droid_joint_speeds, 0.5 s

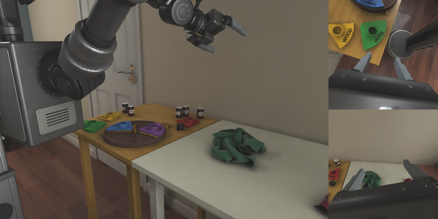R joints 21 131 2 140 -58 -23 -39, 431 -526 1238, 83 -41 -38, -23 -87 43, 110. L joints 118 68 -115 130 -58 25 -118, 386 290 962, -5 -51 -86, -100 9 0, 65. Torso joints 675. Camera -318 -765 1237, 81 51 -28, 53 -85 -2

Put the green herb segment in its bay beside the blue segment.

[0.00, 0.01, 0.01, -0.01, 0.00, 0.01, 0.00, 0.00, -0.41, -0.47, -0.02, 0.06, 0.52, -0.82, 0.78, 0.40, -0.004]
